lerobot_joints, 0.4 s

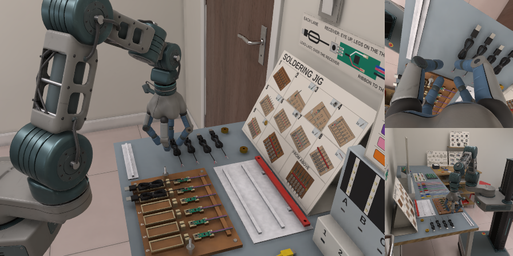R joints 16 -69 20 109 0 51 63, 438 250 882, 0 0 -100, 99 -16 0, 42, tips 0 -30 158, 30 0 157, 0 31 158, -30 0 157. Torso joints 552. Base. Camera 454 -601 1459, 5 84 -53, 100 -7 -2
{"j1.pos": 15.8, "j2.pos": -69.4, "j3.pos": 20.0, "j4.pos": 109.4, "j5.pos": 0.2, "j6.pos": 50.7, "j7.pos": 62.6, "grip.pos": 26, "thumb_x.pos": 0.0, "thumb_y.pos": -30.4, "thumb_z.pos": 157.7, "index_x.pos": 30.5, "index_y.pos": 0.0, "index_z.pos": 157.1, "middle_x.pos": 0.0, "middle_y.pos": 30.5, "middle_z.pos": 157.6, "ring_x.pos": -30.2, "ring_y.pos": 0.0, "ring_z.pos": 157.2, "t1.pos": 552.1, "forward.pos": 0.0, "left.pos": 0.0, "turn_left.pos": 0.0}

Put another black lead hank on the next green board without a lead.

{"j1.pos": 7.6, "j2.pos": -62.8, "j3.pos": 27.1, "j4.pos": 101.0, "j5.pos": 0.4, "j6.pos": 51.9, "j7.pos": 86.4, "grip.pos": 26, "thumb_x.pos": 0.0, "thumb_y.pos": -30.4, "thumb_z.pos": 157.7, "index_x.pos": 30.6, "index_y.pos": 0.0, "index_z.pos": 157.1, "middle_x.pos": 0.0, "middle_y.pos": 30.9, "middle_z.pos": 157.6, "ring_x.pos": -30.3, "ring_y.pos": 0.0, "ring_z.pos": 157.2, "t1.pos": 552.1, "forward.pos": 0.1, "left.pos": 0.0, "turn_left.pos": 0.0}
